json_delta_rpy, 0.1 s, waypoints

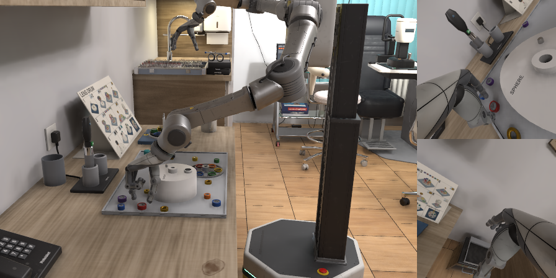R 633 -295 380, 0 0 -100, 100 -8 0, 104, tips 9 -10 133, 25 112 135, 7 113 135, -11 113 131. L 514 726 46, 3 15 -99, -98 19 0, 21, tips 14 -25 134, 16 -77 135, 7 -47 80, -11 -44 71. Base. Camera 118 1794 574, 18 -94 -30, -98 -19 1

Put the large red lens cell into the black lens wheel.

{"right": {"position": {"x": 0.3, "y": 0.0, "z": -0.2}, "rotation": {"roll": 0.0, "pitch": 0.0, "yaw": 0.2}}, "left": {"position": {"x": 0.4, "y": -0.1, "z": -11.4}, "rotation": {"roll": 0.0, "pitch": -0.1, "yaw": -0.2}, "grip": 0.19, "thumb": {"thumb_x": 0.3, "thumb_y": -0.1, "thumb_z": 0.1}, "index": {"index_x": -0.1, "index_y": 1.2, "index_z": -0.1}, "middle": {"middle_x": -0.1, "middle_y": -0.2, "middle_z": -0.6}, "ring": {"ring_x": 0.0, "ring_y": 0.0, "ring_z": 0.1}}}
